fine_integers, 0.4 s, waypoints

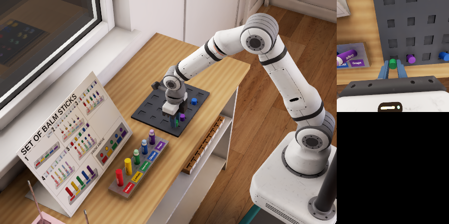R 535 144 847, -2 0 -100, 16 -99 0, 21. Camera -202 1101 2148, 44 -54 -72, -78 -63 0
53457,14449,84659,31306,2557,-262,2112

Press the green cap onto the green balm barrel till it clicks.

53561,27993,92983,31293,2560,-185,12
